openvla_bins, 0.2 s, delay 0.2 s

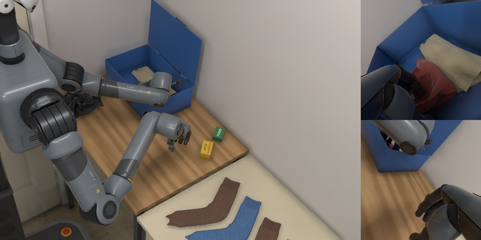R -19 88 1785, -6 71 70, 39 -63 67, 30, tips 17 24 124, 26 70 125, 6 71 124, -15 70 121. L -137 -78 2074, -8 71 70, 60 60 -53, 35, tips 17 -21 124, 26 -72 124, 6 -72 125, -15 -72 121. Base. Camera 2242, 7 -71 -70

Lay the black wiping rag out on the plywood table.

128 128 128 128 128 128 80 128 128 128 128 128 128 128 128 128 128 128 128 129 117 119 126 128 128 92 128 128 128 128 128 128 128 128 128 128 128 128 128 128 128
